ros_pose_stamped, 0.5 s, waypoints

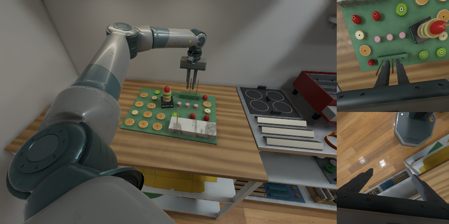R 463 -241 238, 0 0 -100, 0 100 0, 128. L 687 493 96, 0 0 -100, -57 82 0, 19. Base. Head 47 44. Camera 112 61 578, 49 53 -70, 73 -68 0
right_pose: {position: {x: 0.4628, y: -0.2412, z: 0.2384}, orientation: {x: 0.000, y: -1.000, z: 0.000, w: 0.001}}
right_gripper: {position: 0.1280}
left_pose: {position: {x: 0.6873, y: 0.4929, z: 0.0957}, orientation: {x: 0.300, y: -0.954, z: -0.001, w: 0.002}}
left_gripper: {position: 0.0188}
base: {forward: 0.0000, left: 0.0000, turn_left: 0.000}
head: {pan: 0.820, tilt: 0.768}

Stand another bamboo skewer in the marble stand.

right_pose: {position: {x: 0.4629, y: -0.2412, z: 0.2383}, orientation: {x: 0.000, y: -1.000, z: 0.000, w: 0.001}}
left_pose: {position: {x: 0.6869, y: 0.4936, z: 0.0991}, orientation: {x: 0.300, y: -0.954, z: -0.001, w: 0.003}}
left_gripper: {position: 0.0000}
head: {pan: 0.819, tilt: 0.768}
